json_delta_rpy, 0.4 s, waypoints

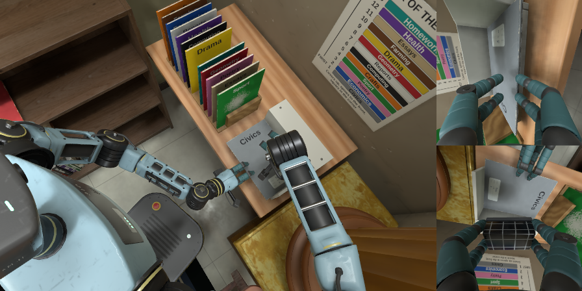R 536 -201 1010, 34 -1 -94, 2 100 0, 68, tips 19 -42 131, 19 42 132, -19 42 132, -19 -42 132. L 474 -151 813, 84 -27 -47, -45 14 -88, 18, tips 19 17 131, 19 -17 131, -19 -17 131, -19 18 132. Base. Camera 239 -181 1724, 25 18 -95, 65 -76 3

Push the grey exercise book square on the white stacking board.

{"right": {"position": {"x": 0.3, "y": 0.0, "z": -0.1}, "grip": 0.48, "thumb": {"thumb_x": 0.0, "thumb_y": 19.1, "thumb_z": -2.0}, "index": {"index_x": 0.0, "index_y": -32.0, "index_z": -6.0}, "middle": {"middle_x": 0.0, "middle_y": -32.0, "middle_z": -5.9}, "ring": {"ring_x": 0.0, "ring_y": 32.3, "ring_z": -5.7}}, "left": {"position": {"x": -18.9, "y": 19.0, "z": 8.2}, "rotation": {"roll": 1.0, "pitch": -1.9, "yaw": -0.6}, "grip": 0.01, "thumb": {"thumb_x": 0.0, "thumb_y": -7.5, "thumb_z": -3.1}, "index": {"index_x": 0.0, "index_y": 11.0, "index_z": -4.0}, "middle": {"middle_x": 0.0, "middle_y": 11.0, "middle_z": -4.0}, "ring": {"ring_x": 0.0, "ring_y": -12.5, "ring_z": -5.0}}, "base": {"forward": 0.0, "left": -0.1, "turn_left": 0.0}}
